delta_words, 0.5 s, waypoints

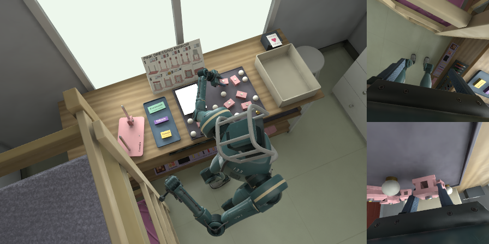R 184 1744 1089, 70 71 9, -12 -1 99, 43. L -135 1577 290, 0 100 0, -53 0 84, 110. Base. Camera 1800, -5 91 41, 100 6 0

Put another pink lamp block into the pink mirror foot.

R left 68 up 70 near 32 tipaway 32 cw 19 tipleft 7 close 10 L right 0 B500500500
